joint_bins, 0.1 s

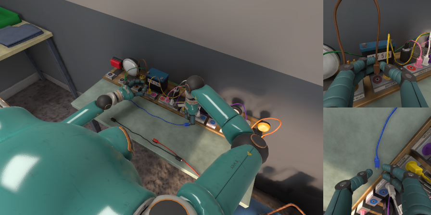R joints 76 38 -64 84 -110 91 -158, 520 -123 50, 5 -8 -100, 80 60 0, 20, tips 0 -19 145, 12 18 146, -12 18 147. L joints 14 22 -12 104 -163 18 -92, 572 180 85, 94 -33 -10, -34 -93 -12, 7, tips 0 12 144, 12 -11 145, -12 -13 146. Torso joints 476. Base. Camera 12 -221 729, 57 29 -77, 50 -86 5

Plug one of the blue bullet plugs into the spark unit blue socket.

127 127 127 128 127 127 131 40 128 128 128 128 128 128 128 128 128 128 126 130 127 135 130 120 0 128 128 128 128 128 128 128 128 128 128 128 128 128
